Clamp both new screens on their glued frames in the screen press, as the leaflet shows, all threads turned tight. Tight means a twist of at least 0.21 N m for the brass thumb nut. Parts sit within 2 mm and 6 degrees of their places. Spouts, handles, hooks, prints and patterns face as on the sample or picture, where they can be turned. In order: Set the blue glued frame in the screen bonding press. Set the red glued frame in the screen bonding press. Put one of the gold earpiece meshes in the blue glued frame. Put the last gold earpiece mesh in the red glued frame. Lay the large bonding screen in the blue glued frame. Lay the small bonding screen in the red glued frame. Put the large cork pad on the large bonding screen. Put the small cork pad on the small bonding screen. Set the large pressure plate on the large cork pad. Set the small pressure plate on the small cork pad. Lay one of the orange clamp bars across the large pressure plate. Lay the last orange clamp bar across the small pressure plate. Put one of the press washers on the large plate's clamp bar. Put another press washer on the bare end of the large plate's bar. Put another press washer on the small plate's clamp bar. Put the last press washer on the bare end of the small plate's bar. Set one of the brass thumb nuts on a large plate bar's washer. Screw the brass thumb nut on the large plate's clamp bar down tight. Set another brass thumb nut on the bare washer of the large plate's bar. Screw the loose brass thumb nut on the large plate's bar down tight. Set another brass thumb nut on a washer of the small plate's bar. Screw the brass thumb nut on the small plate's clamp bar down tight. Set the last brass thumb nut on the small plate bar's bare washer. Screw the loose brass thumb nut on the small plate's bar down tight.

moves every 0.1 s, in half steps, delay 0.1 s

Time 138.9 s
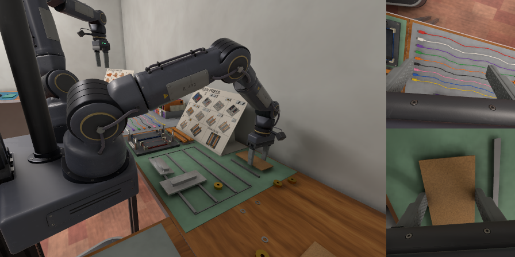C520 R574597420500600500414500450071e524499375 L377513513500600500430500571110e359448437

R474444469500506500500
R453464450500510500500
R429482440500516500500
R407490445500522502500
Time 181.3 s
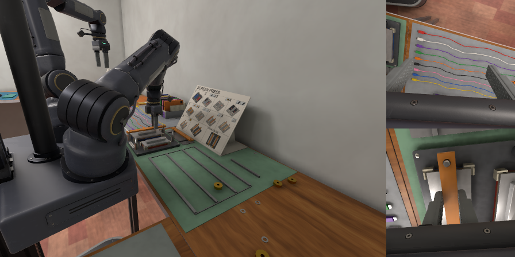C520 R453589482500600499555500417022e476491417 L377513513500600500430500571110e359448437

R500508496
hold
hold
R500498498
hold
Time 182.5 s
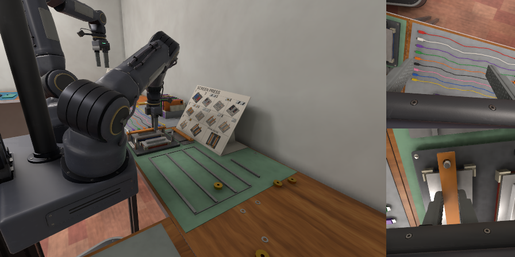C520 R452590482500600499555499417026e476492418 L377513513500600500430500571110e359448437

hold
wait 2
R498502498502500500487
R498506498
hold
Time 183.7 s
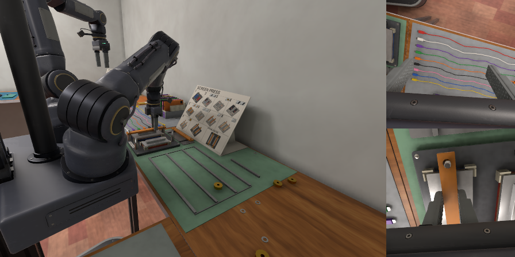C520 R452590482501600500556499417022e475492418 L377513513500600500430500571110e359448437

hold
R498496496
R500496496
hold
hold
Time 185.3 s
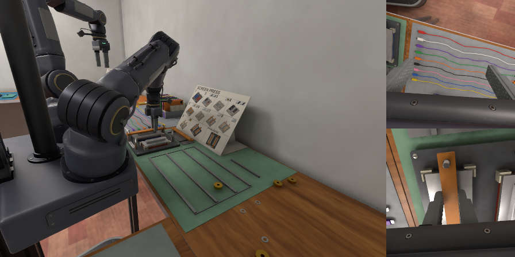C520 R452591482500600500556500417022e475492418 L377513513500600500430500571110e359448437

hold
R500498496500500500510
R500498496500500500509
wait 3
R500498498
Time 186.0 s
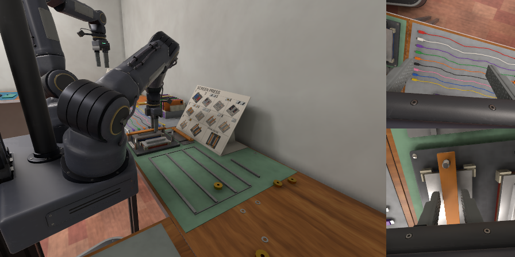C520 R452591481500600500556499417031e476492418 L377513513500600500430500571110e359448437

hold
hold
R500484498
R502470498500500500497
R508454498500504500500
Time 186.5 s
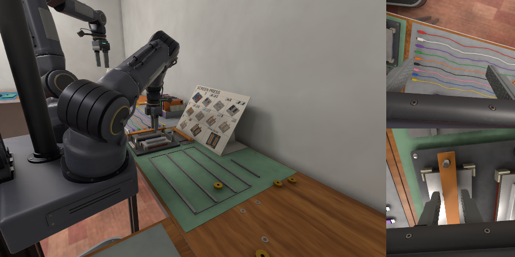C520 R453589482500600500555499417031e476492418 L377513513500600500430500571110e359448437

R518448495500512500500
R536462496502530500500
R554486495500548500500
R564502497500564500500
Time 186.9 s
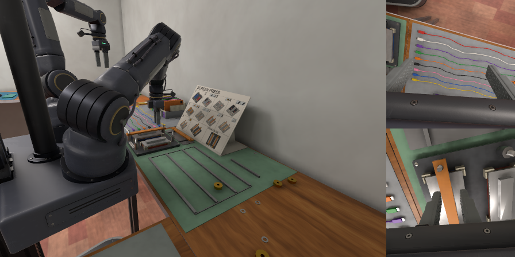C520 R458581481500600500542500409028e477486414 L377513513500600500430500571110e359448437

R566508497500572500500
R564510497502574500500
R560512497502574500500
R558510497500574500500
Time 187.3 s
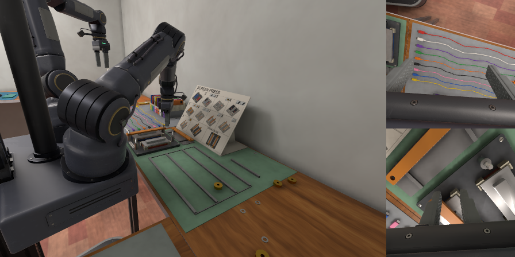C520 R472583481500600500491500400028e481486413 L377513513500600500430500571110e359448437

R558510497500576500500
R562512497500576500500
R564514497500572500500
R564518497502562500500
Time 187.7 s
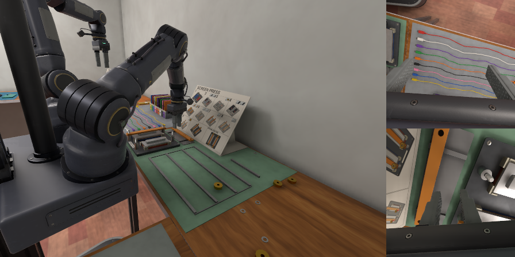C520 R485586481500600500439500421028e483487412 L377513513500600500430500571110e359448437

R556522497502548500500
R538526496500530500500
R520526497500514498500
R506514498
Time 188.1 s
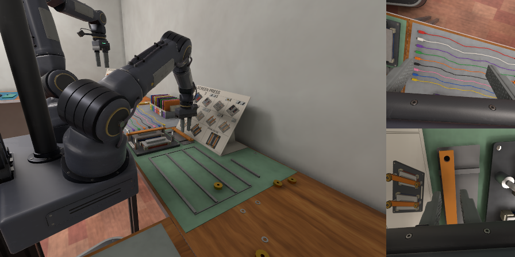C520 R495591480500600500418500443028e486491413 L377513513500600500430500571110e359448437

hold
R500498496500500500500
hold
R500500498
R498506500500500502500
R498514500
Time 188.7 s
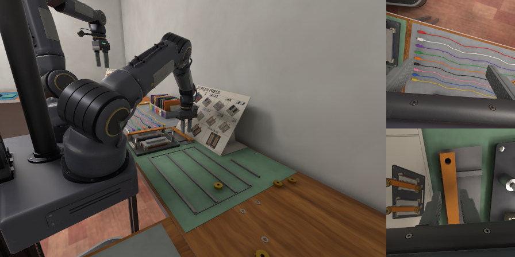C520 R495592480501600500417501444028e486493414 L377513513500600500430500571110e359448437

R498522500
R500524500
R500520498
R500514498
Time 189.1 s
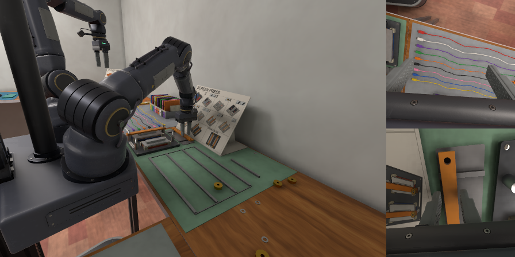C520 R495597481500600500417500444028e486496415 L377513513500600500430500571110e359448437

R500506498
hold
hold
R500498498500500500490
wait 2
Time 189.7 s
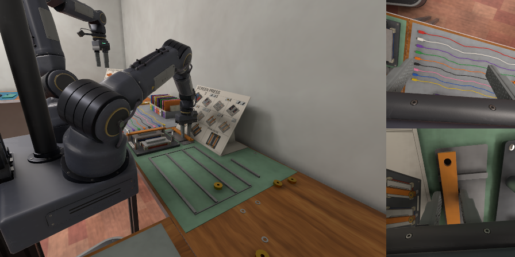C520 R495599481500600500417500444028e487497416 L377513513500600500430500571110e359448437

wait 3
R500498496500500500494
hold
hold
R500486498
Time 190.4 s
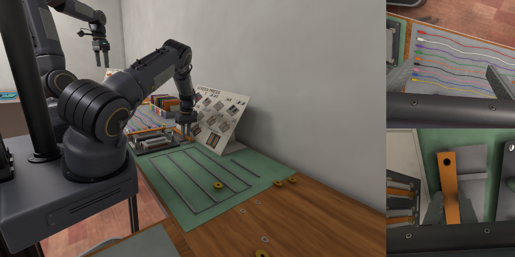C520 R495599481500600500417500444022e487497416 L377513513500600500430500571110e359448437

R500470496
R497448490500504500500
R493434478500508500500
R488438457502522500500
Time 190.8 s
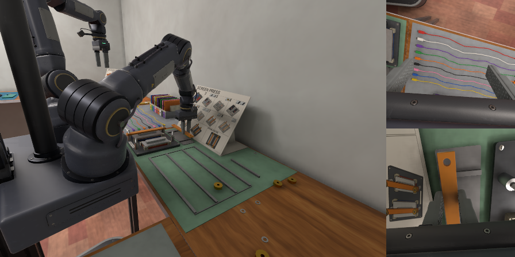C520 R495591480500600500416500446022e486493414 L377513513500600500430500571110e359448437

R481452435500536500500
R474468419500552500500
R464478416500564502500
R458484420500570502500
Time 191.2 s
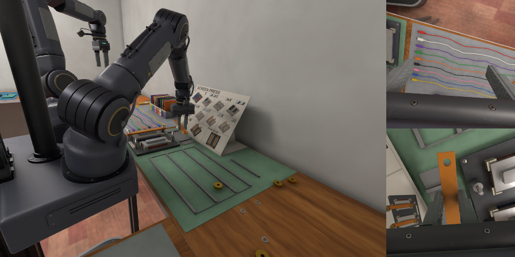C520 R490583466500600501404500474022e483478405 L377513513500600500430500571110e359448437

R450484430500570500500
R443484441500572500500
R435484451500572500500
R428484460500572502500
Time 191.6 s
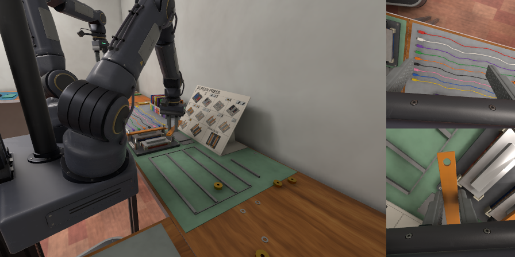C520 R478580453500600501403500526022e474466398 L377513513500600500430500571110e359448437

R420484468500572502500
R415486478500568500500
R415488486500560500500
R423502492500546500500
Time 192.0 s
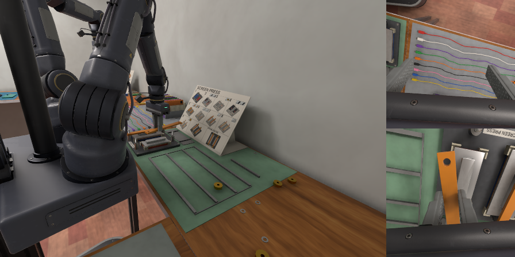C520 R461577447500600501428500570022e459460395 L377513513500600500430500571110e359448437

R442520495500532500500
R464528496500518500500
R486524497
R498514496
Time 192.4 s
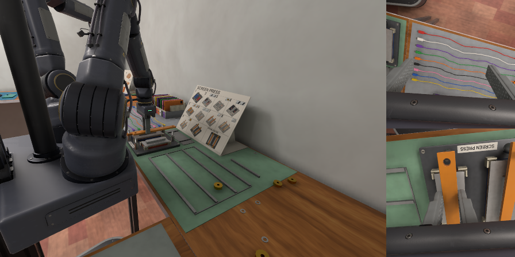C520 R450581447501600500444500583022e448460397 L377513513500600500430500571110e359448437

R500504498
hold
R500498498500500500500
R500500498
R502508498
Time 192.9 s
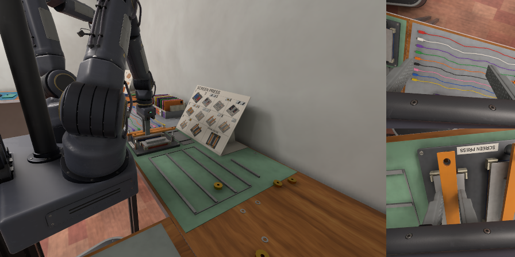C520 R450582447500600500444500583022e448461398 L377513513500600500430500571110e359448437

R502520496500502502500
R502528496
R502532498500500500500
R500526498
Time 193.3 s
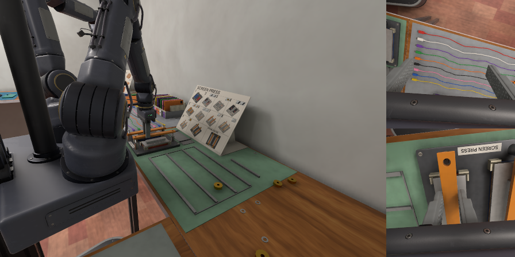C520 R451586447499600500445500583022e449464401 L377513513500600500430500571110e359448437

R500518498
hold
hold
hold
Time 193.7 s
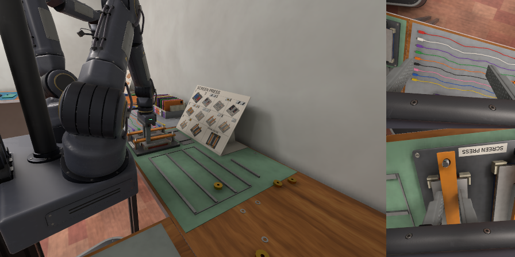C520 R451590447500600500444500583022e448466404 L377513513500600500430500571110e359448437

R502500498
R502498496
R502496496
hold
R500498498
R500502498
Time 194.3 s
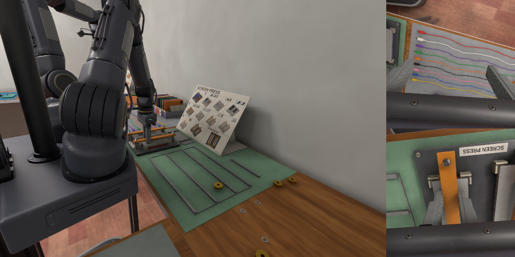C520 R451590446500600500444500583022e448466403 L377513513500600500430500571110e359448437

R500504498
hold
hold
hold
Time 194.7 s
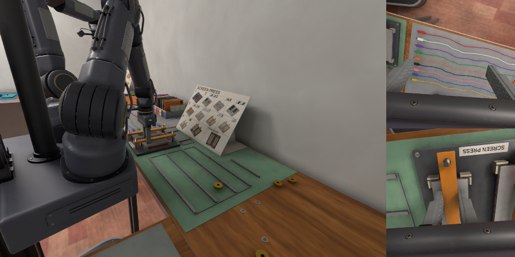C520 R451591446500600500444500583022e448466404 L377513513500600500430500571110e359448437

R500500498500500502510
R500500498500500502509
hold
hold
hold
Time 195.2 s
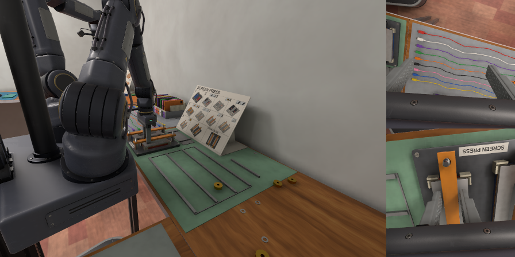C520 R451591447500600500444500583031e448466404 L377513513500600500430500571110e359448437

hold
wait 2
R502488496
R505474490500500500496
R519462475
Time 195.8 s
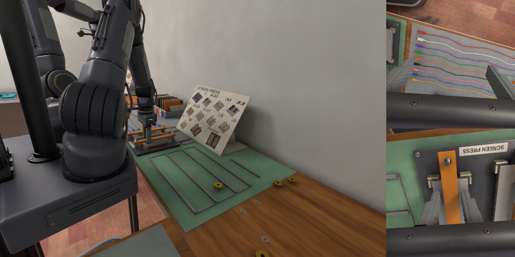C520 R451589446499600500444500583031e449466403 L377513513500600500430500571110e359448437

R536460456
R557472435
R574488416500502500500
R579502410
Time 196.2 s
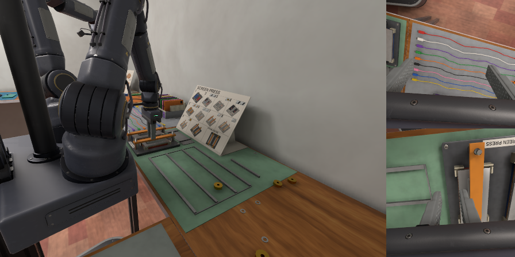C520 R460583436499600500445499583027e454459395 L377513513500600500430500571110e359448437

R579506408500502498500
R581506406
R579506410500502500500
R578506412500504500500
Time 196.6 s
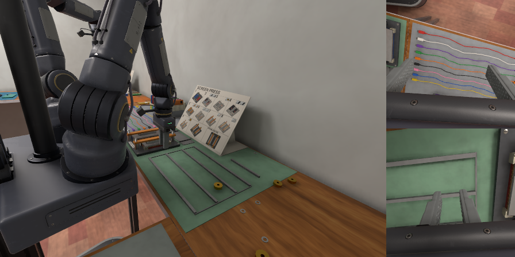C520 R477584417500600501446499584027e466455385 L377513513500600500430500571110e359448437

R578506412
R574506414498502498500
R572506416498502498500
R572506418500504500500
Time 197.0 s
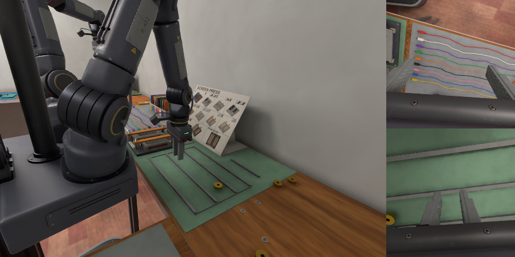C520 R493585398500600500447500585027e478453375 L377513513500600500430500571110e359448437

R572506418
R572506416
R574504416500502498500
R576506416498504498500
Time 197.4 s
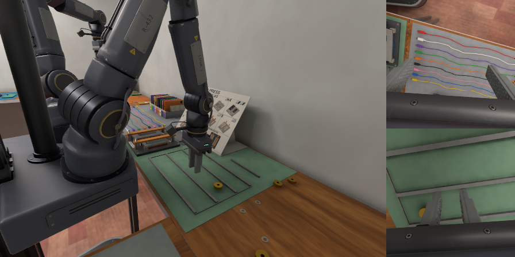C520 R508587381499600501449499586027e489454363 L377513513500600500430500571110e359448437

R576506416
R578506412500502500500
R577506410500502500500
R579506410
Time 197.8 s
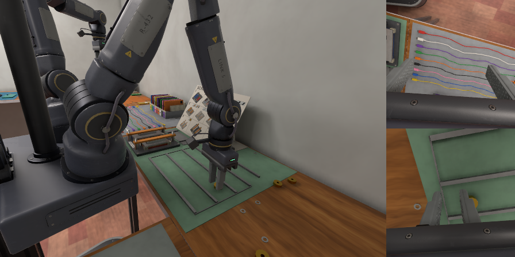C520 R525588362499600501451499587027e496457350 L377513513500600500430500571110e359448437

R581506408500502498500
R579508408500504498500
R575510410
R566520422
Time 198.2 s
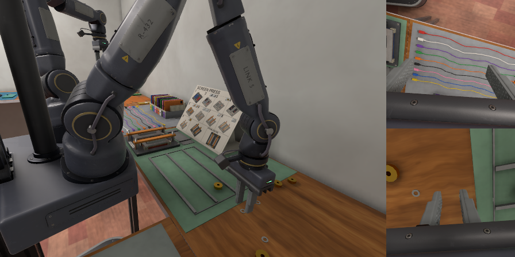C520 R542590343500600500452500588027e503462340 L377513513500600500430500571110e359448437

R555528437
R532530462
R513526481
R502516496
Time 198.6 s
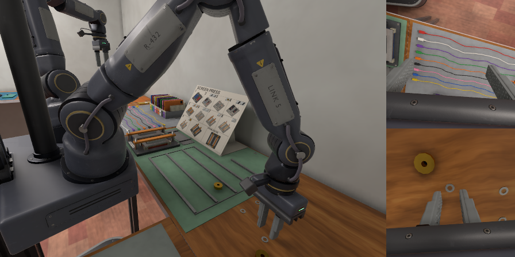C520 R551596332500600500452500588027e510469334 L377513513500600500430500571110e359448437

hold
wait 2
R498498500
hold
R498498502
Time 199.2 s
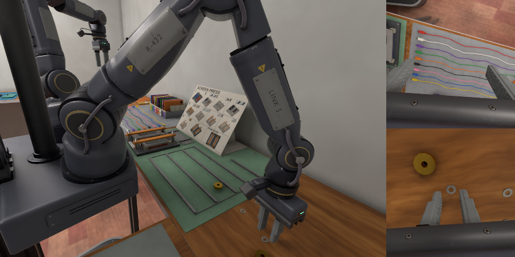C520 R552597332500600500452500588027e512471334 L377513513500600500430500571110e359448437

hold
hold
hold
R496510496500502500500
R494522496
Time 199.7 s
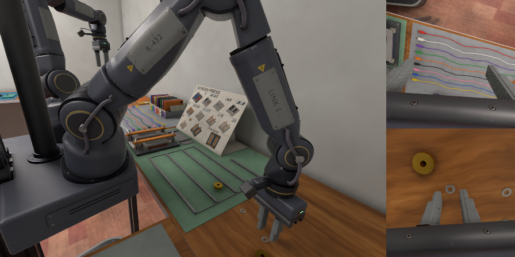C520 R552597332500600500452500588027e512471334 L377513513500600500430500571110e359448437

R494524498
R498518498
hold
R498502498500500500500
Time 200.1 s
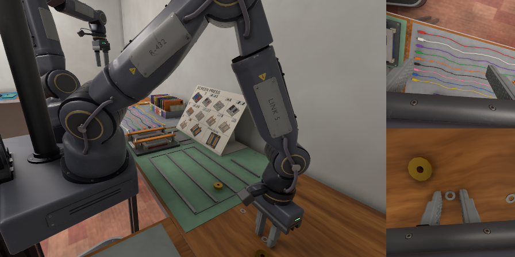C520 R551602332500600500453500588027e514474334 L377513513500600500430500571110e359448437

R498500500500500500487
hold
hold
hold
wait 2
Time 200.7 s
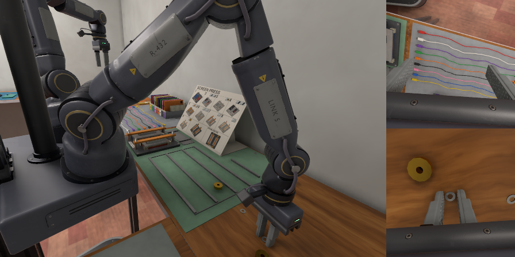C520 R551602332500600500453500588015e514474334 L377513513500600500430500571110e359448437

hold
hold
R498486500
R494472506
R483458525
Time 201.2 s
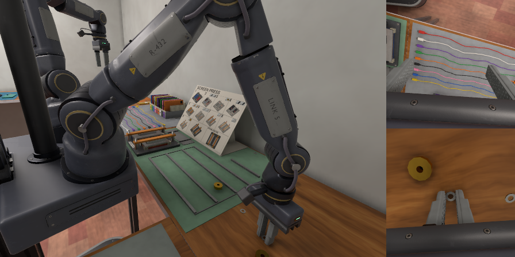C520 R551600332500600500453500588015e514473334 L377513513500600500430500571110e359448437

R469454550
R452468581
R441486601
R437496607
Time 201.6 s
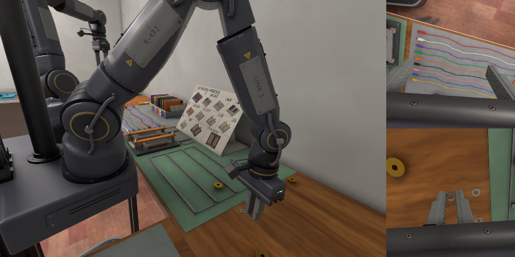C520 R543593345500600500453500588015e507466339 L377513513500600500430500571110e359448437

R435498607
R435498607
R434498612
R436500609
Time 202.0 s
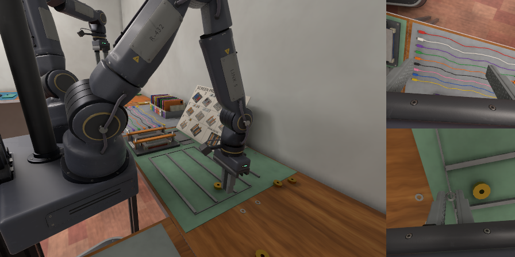C520 R530593369500600500453500588015e503462354 L377513513500600500430500571110e359448437

R438500609
R436498609
R436498609
R437500607
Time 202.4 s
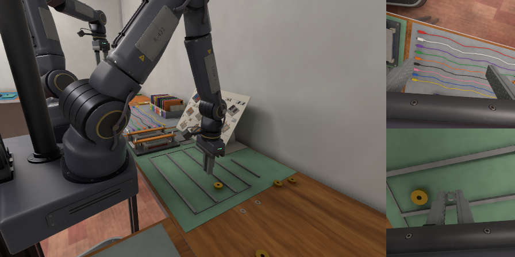C520 R517593392500600500453501588015e496461371 L377513513500600500430500571110e359448437

R437500607
R436498609
R437498607
R437494605
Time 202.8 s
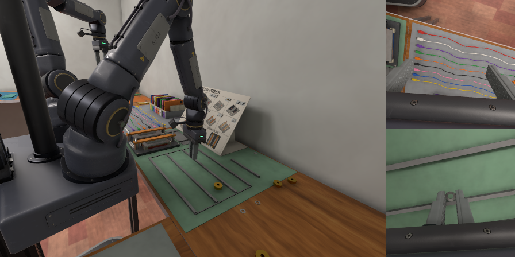C520 R504593416500600500453501588015e486463387 L377513513500600500430500571110e359448437

R439486605
R439472605e436508543
R441460599
R443450597502502500500
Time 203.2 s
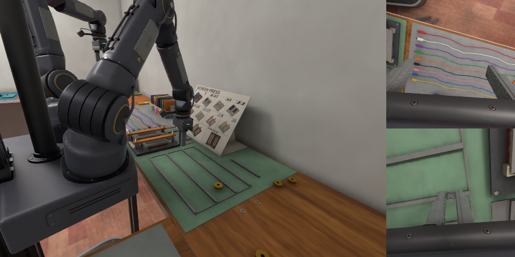C520 R491589439500600500453500588015e473465398 L377513513500600500430500571110e359448437

R445446597
R443454599
R439466603
R439484603
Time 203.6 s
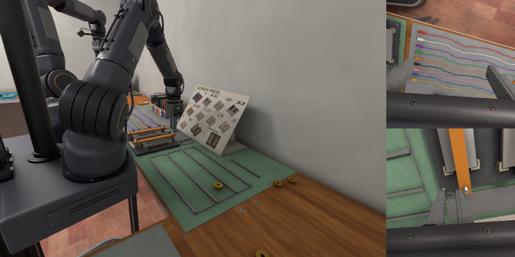C520 R479579461500600500454500589015e462467404 L377513513500600500430500571110e359448437

R441494603
R443502597
R450506585
R467512558
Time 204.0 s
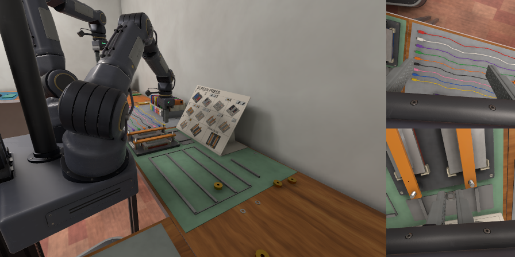C520 R466578483500600500454501589015e454478415 L377513513500600500430500571110e359448437

R482514531
R495510510
hold
hold
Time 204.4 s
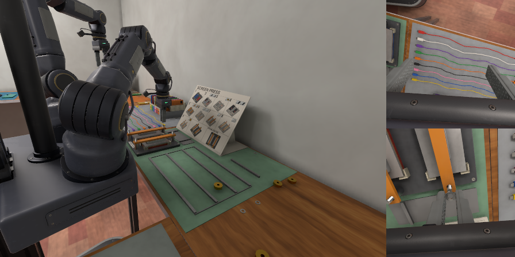C520 R463581489500600500454500589015e452487420 L377513513500600500430500571110e359448437

hold
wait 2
R502498494
hold
R502498496
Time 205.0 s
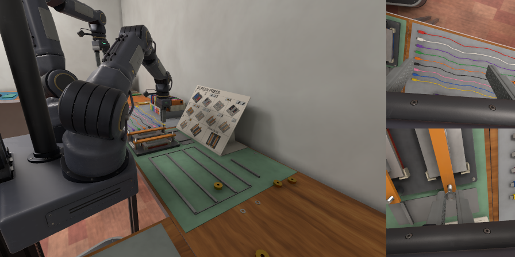C520 R463581489500600500454500589015e452486420 L377513513500600500430500571110e359448437

hold
hold
R500510496
R500520496
R500522498
